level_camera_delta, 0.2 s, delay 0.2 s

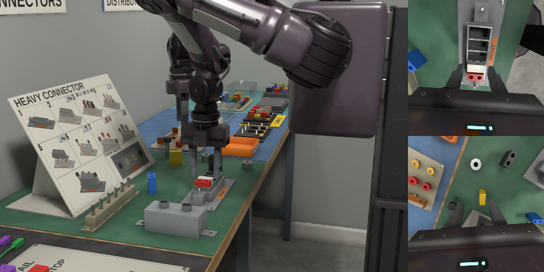R -65 327 1401, 0 100 0, 26 0 -97, 47. L 2 399 1130, 0 100 -2, 96 -1 -30, 47. Base. Camera 464, 0 26 97, 100 0 0

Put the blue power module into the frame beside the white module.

R498492505500457500500 L453478513501542499508
